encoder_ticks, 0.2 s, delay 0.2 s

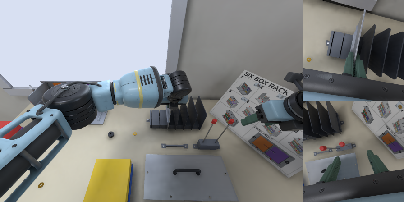R joints 70 77 -36 137 78 -94 53, 389 -345 269, 36 0 -93, 0 -100 0, 66. L joints 102 -4 -91 70 60 -81 76, 565 -91 164, 42 -1 -91, -2 -100 0, 3. Torso joints 469. Base. Head 0 44. Camera 154 0 592, 72 0 -69, 0 -100 0
2844,2926,1633,3601,2940,975,2655,66,3206,2000,1010,2845,2733,1131,2912,3,469,0,0,2048,2047,2549

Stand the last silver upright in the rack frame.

2844,2926,1633,3601,2940,974,2655,66,3242,2016,1045,2877,2750,1090,2914,0,470,0,0,2048,2046,2549
